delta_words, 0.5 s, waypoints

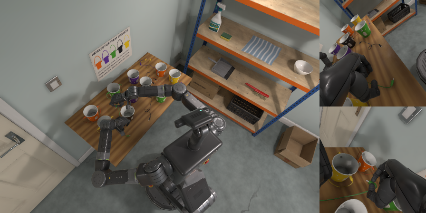R -247 1159 693, -17 98 1, -98 -17 5, 0, tips 18 35 107, 19 54 108, 7 45 62, -10 43 56, -22 42 50. L -170 1212 546, 4 100 -3, -58 0 -81, 12, tips 17 -28 107, 18 -66 107, 6 -43 74, -10 -40 66, -21 -38 59. Base. Camera 2143, 6 85 52, 100 -7 0

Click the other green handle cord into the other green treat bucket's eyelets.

R right 0t501513494i504485488m500500500r500499501l500500500 L right 7 down 17 near 7 ccw 33 open 1t500500500i500500500m500500500r500500499l500500500 B500500500
